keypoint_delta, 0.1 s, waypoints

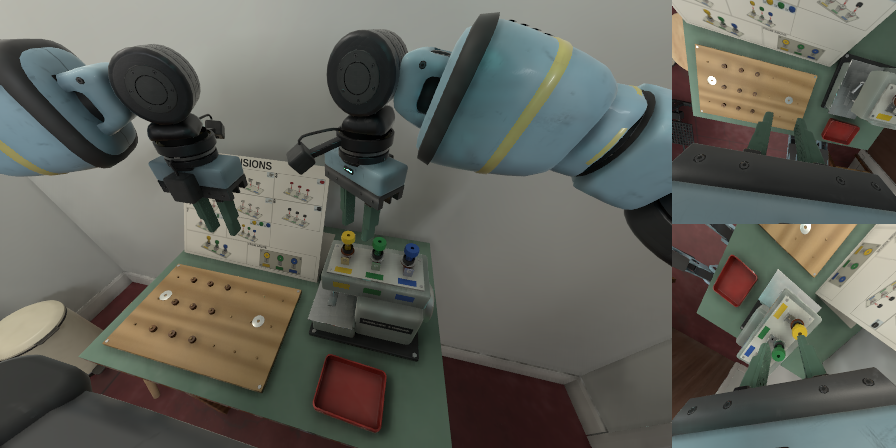R 36 244 275, 1 100 0, -62 1 79, 38. L -194 257 287, 0 100 -1, 98 0 -22, 31. Base. Head 13 41. Camera 505, 0 66 75, 100 0 0

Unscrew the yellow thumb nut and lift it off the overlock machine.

R490503509498501502498500502 L500500499499500503499500503 B500500500 E499500
